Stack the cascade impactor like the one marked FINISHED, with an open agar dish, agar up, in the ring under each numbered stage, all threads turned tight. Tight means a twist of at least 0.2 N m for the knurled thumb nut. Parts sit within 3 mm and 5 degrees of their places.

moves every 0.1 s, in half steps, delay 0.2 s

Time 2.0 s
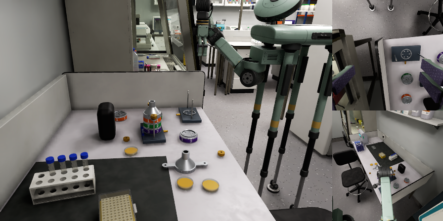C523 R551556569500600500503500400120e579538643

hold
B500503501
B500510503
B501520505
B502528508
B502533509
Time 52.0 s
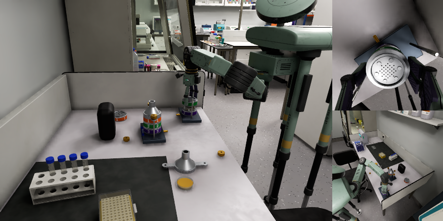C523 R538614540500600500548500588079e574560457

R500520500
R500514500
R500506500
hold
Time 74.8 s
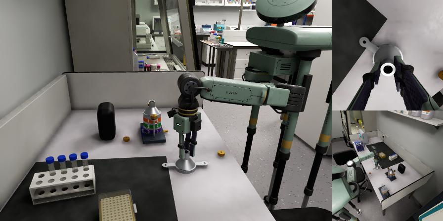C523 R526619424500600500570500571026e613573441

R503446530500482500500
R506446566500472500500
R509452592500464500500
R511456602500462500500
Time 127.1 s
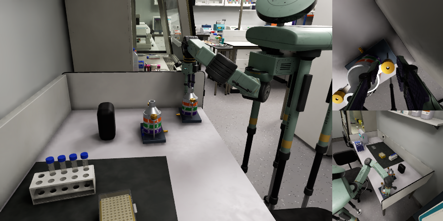C523 R536602558500600500522500597036e560554471

R500500500500386500500e502496500
R500500500500386500500e504494500
R500500500500386500500e500500500
R500500500500390500500e504492500
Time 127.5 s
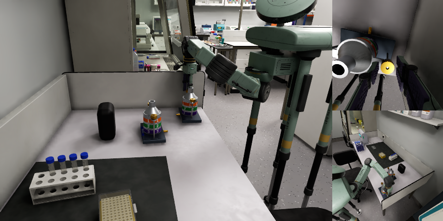C523 R536601558500600500450500587036e560554471

R500500500500388500500e508486502
R502498500500394500500e510484502
R500500500500432500500
R500500500500476500500
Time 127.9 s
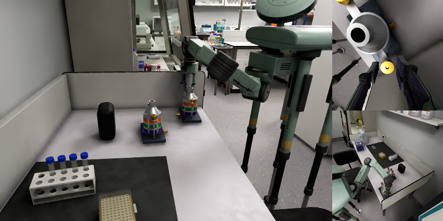C523 R536601558500600500403500524036e561552472

hold
R500500500500500498481
hold
R500500500500500500500
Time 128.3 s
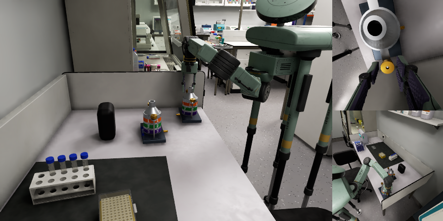C523 R536601558500600500401500514035e562551472

hold
hold
hold
R498500500500508500500
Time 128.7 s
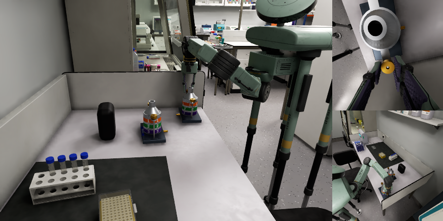C523 R537601558500600500401500514025e562551472

R498500500500546500500
R498500500500588500500e468552499
R498500500502610500500
R498500500502616500500
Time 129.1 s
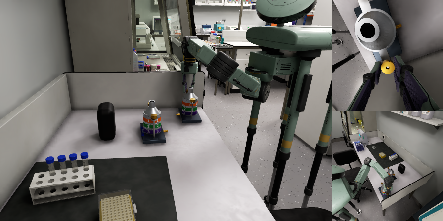C523 R536601558500600500410500544025e559556472

R500500500500616500500e482530500
R500500500500614502500e500498500
R500500500500614500500e500500500
R500500500500614500500e498504500
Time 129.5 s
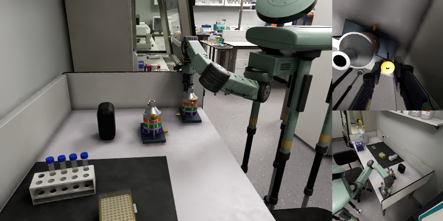C523 R536601558500600500473500596025e555563472

R500500500500614500500e502496500
R500500500500612500500e500500500
R500500500500614500500e498504500
R500500500500614500500e502498498
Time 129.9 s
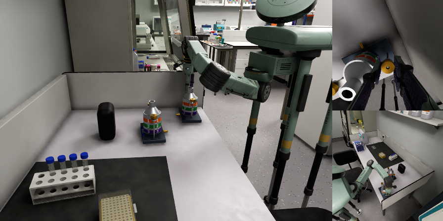C523 R536601558500600500552500585025e554563472

R500500500500614500500e500502500
R500500500500616500500e498504500
R500500500500612500500e502496500
R500500498500612500500e500500500
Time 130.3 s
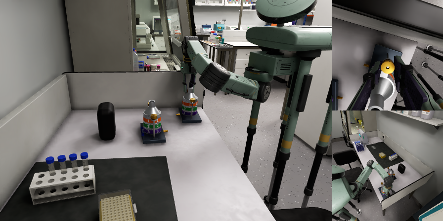C523 R536602558500600500598500518025e554564472

R500500498500612500500e498506500
R500500498500616500500e502496502
R500500498500614500500e500500500
R500500498500612500500e498504500
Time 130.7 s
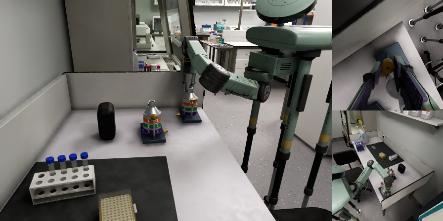C523 R536602558500600500579500439025e554564472

R500500498500614500500e504494500
R500500498500614500500e500500502
R498500498500612502500e498504500
R498500498500610502500e502496500
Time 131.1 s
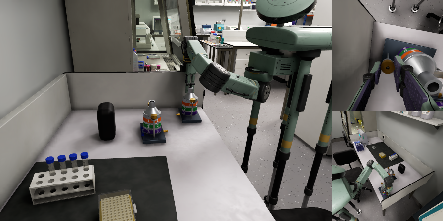C523 R537602558500600500508500400025e554564472

R498500498500614502500e500500500
R498500500500612500500e498502502
R498500500500612500500
R498500500500606500500e476540509
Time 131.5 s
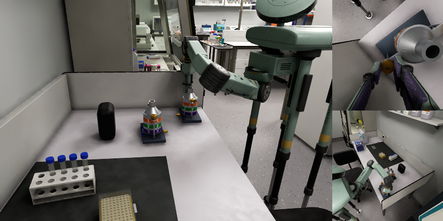C523 R537602558500600500425500434025e554564472

R498500500500566500500
R498500500500526502500
hold
hold
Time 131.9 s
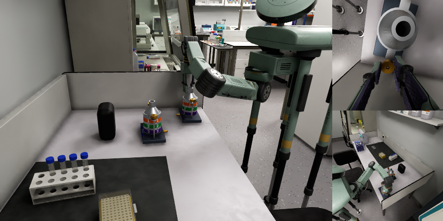C523 R537602558500600500405500469025e551570473

R498500500500456500511
R498500500500414500500
R498500498500396500500
R500500500500396500500e536444491
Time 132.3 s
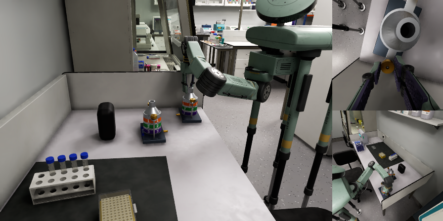C523 R536602558500600500419500442033e553566473

R500500500500396500500
R500498500500398500500e524462497
R500498498500396500500e510486498
R500500498500396500500e502500498
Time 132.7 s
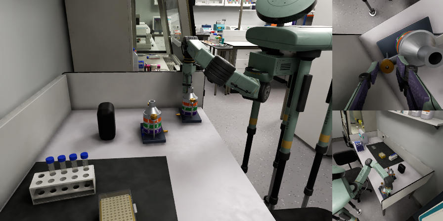C523 R536602558500600500481500402036e559555471

R500500498500396502500e500504498
R500500500500396502500e504496498
R500500500500396500500e502498500
R502500500500396498500e496506500
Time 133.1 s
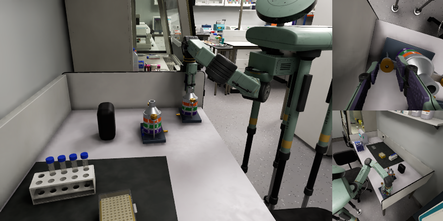C523 R536602557500600500555500416036e560555471

R502500500500398500500e502500498
R500500500500396500500e502498498
R500500500500394500500e498506498
R500500500500396500500e500500500
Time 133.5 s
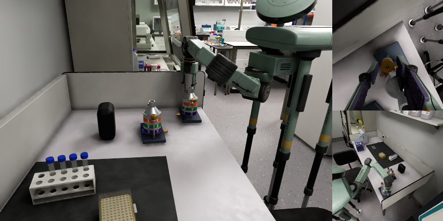C523 R536602557500600500598500478036e560555471

R502502500500396500500e500500500
R502500500500396500500e496504500
R500500502500396500500e500498500
R500500502500396500500e500500502
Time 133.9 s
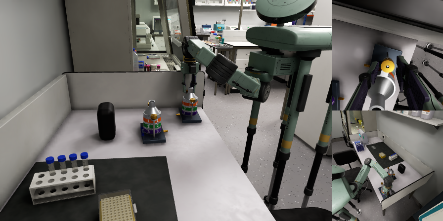C523 R537602557500600500585500552036e560555471

R500500502500396500500e504494502
R500500502500396500500e502494502
R500500500500396500500e496504500
R500500500500402500500e502496500
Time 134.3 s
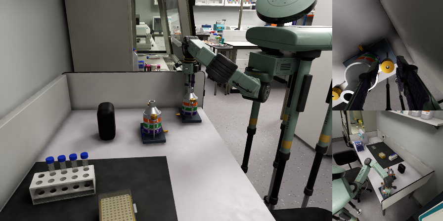C523 R537602558500600500526500597036e560554471

R500500500500438500500
R500500500500476500500
R500500500
R500500500500500500477
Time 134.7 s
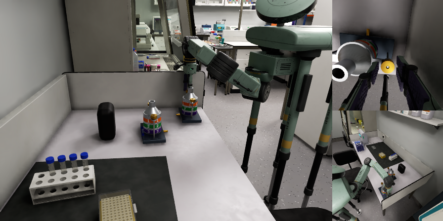C523 R537602558500600500479500598036e561553471

hold
hold
hold
hold
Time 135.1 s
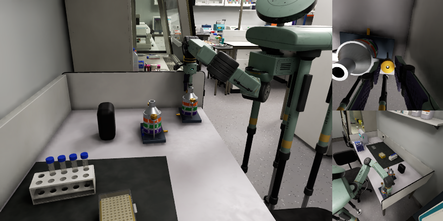C523 R537602558500600500479500598026e561553471

hold
R500500500500508500500
R500500500500542500500
R500500500500580500500
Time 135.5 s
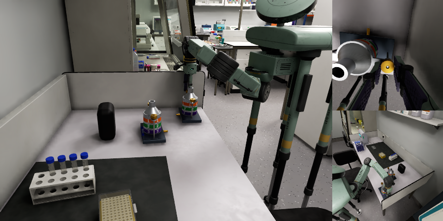C523 R537602558500600500481500598025e561553471

R500500498500600500500e464560503
R500500498500602500500e476542503
R500500498500604500500e488522502
R500500498500604500500e500502500
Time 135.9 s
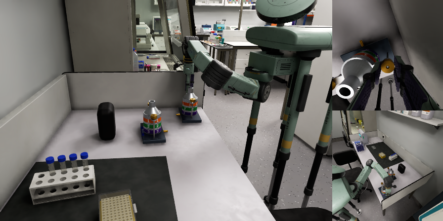C523 R537602558500600500545500589025e555563472

R500500498500602500500e500502500
R500500498500602500500e500500500
R498500498500604500500e500498502
R498500498500604500500e498504502
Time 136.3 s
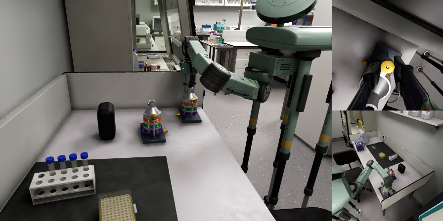C523 R537602557500600500594500534025e555564472

R498500498500604500500e502498500
R498500500500604500500e498500502
R498500500500604500500e498500502
R498500500500604500500e500498502
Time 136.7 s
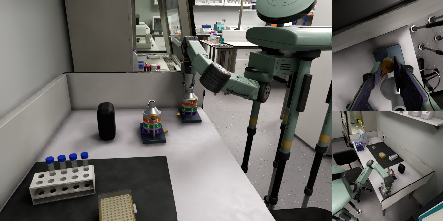C523 R536602557500600500591500459025e555564472

R500500500500602500500e496504502
R500500500500604502500e500498502
R498500498500604502500e498502502
R498500500498604500500e498500502
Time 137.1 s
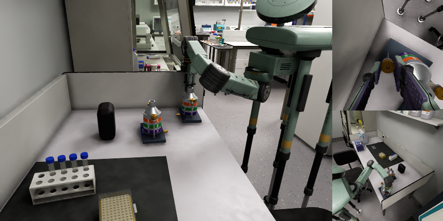C523 R536602558500600501538500408025e554564472

R498500500498606500500e500496502
R496500500500606502500e498502502
R496500500500604502500e500500498
R500500500500596500500e496506500
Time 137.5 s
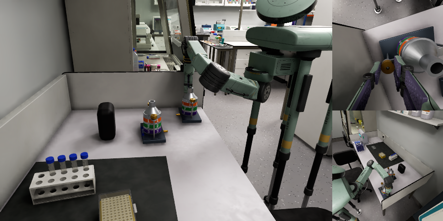C523 R536602558500600500464500407026e554564472

R498500500500564500500
R498500500500526500500
hold
hold
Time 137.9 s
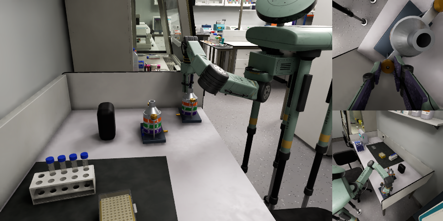C523 R536602558500600500426500433025e553566473

R500500500500546500500
R500500500500584500500e492512504
R500500500500564500500e504494498
R498500502500526500500
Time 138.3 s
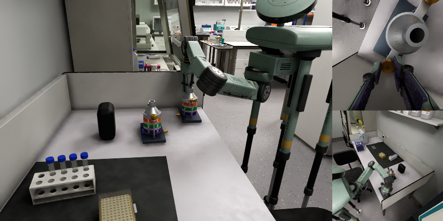C523 R536602558500600500409500458026e552568473

hold
hold
R498500500500500502511
hold
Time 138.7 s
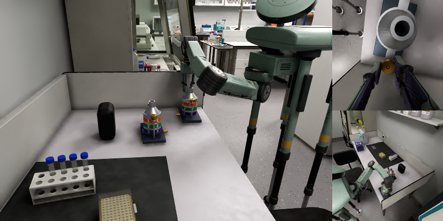C523 R536602558501600500405500469025e552567473

R500500500
hold
R500498500500498500500
R500482500500488500500
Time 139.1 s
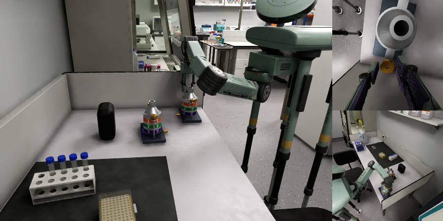C523 R536602558500600500405500469036e552567473

R500464500500474500504
R502452500500444500500
R500448498502414500500e540428499
R500452492502402500500e552424495
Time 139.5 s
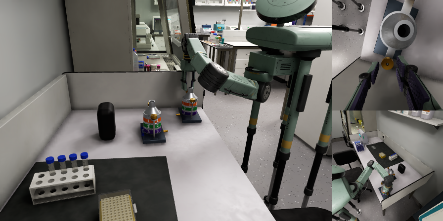C523 R536595558500600500414500448040e555560474

R502458488500398500500e540446495
R502464482500398500500e532466493
R501472476500396500500e526486487
R503480470500398500500e519500481
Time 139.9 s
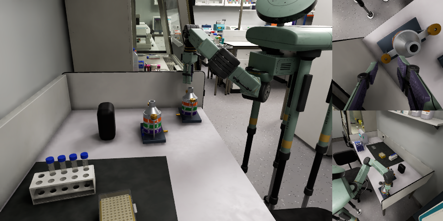C523 R536586555500600500472500404040e563548472

R505486464500400498500e527496477
R505494458500398498500e537496471
R505500454500398500500e545496469
R505506448500398500500e547502465
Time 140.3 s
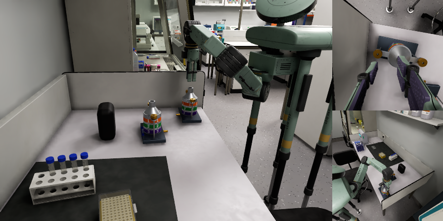C523 R537583548500600500545500411040e570547467

R504508444500398500500e551502465
R506510444500398500500e551506467
R507512446500400500500e553502471
R507514448500400498500e549504473
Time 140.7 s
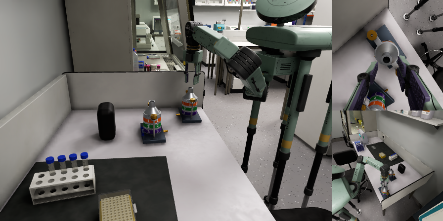C523 R538584536500600500594500467040e581548460

R505518450498398498500e547502477
R503524458498396500500e535512479
R503530468498400500500e532510483
R501536476500400500500e524512485
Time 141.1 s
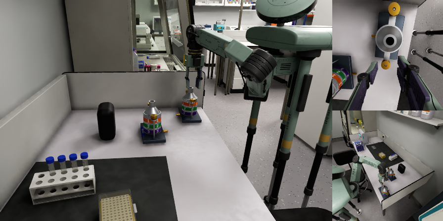C523 R540588526500600500592500540040e590549454

R502540482500404500500e512522484
R502534490500424500500e506518488
R500528496500448500500
R500524500500474500500
